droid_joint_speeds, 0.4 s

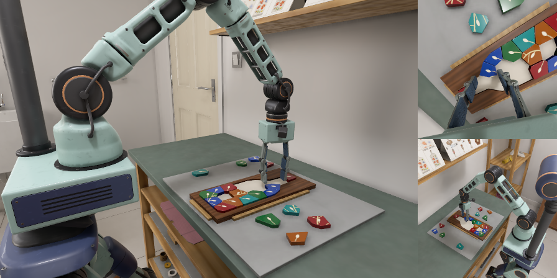R joints 1 46 -1 95 2 39 102, 558 -16 65, 0 0 -100, -96 27 0, 57. Torso joints 346. Base. Camera -7 -606 419, 46 84 -27, 87 -49 -3

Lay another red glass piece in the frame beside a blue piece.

[-0.09, 0.21, 0.29, -0.50, -0.34, 0.29, -0.53, 0.58, -0.001, 0.000, 0.000, 0.000]
